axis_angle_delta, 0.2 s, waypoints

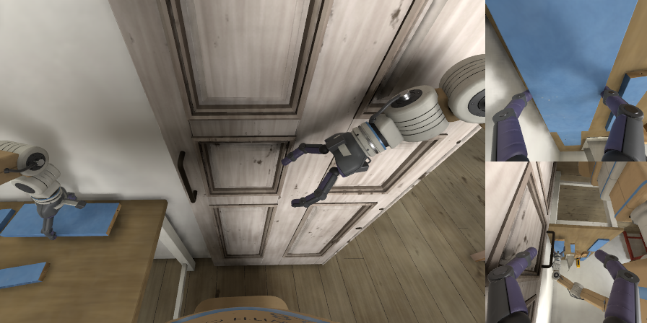R 350 -119 319, -1 71 -70, -100 -1 0, 94, tips 0 -56 146, 0 55 146. L 410 582 55, 0 35 -94, -100 1 0, 102, tips 0 61 146, 0 -58 146. Base. Camera 97 -1 671, 66 -2 -75, -4 -100 0

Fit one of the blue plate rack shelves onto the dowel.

right position: 0.0 -0.1 0.0; rotation: 0.82 -0.20 -0.53 0.1; gripper: 9.4; thumb: 0.0 0.0 0.0; index: 0.0 0.0 0.1
left position: -2.9 0.0 2.4; rotation: -0.91 0.39 0.12 0.5; gripper: 8.7; thumb: 0.0 -4.6 -0.5; index: 0.0 6.6 -1.6
base: 0.1 0.0 0.0
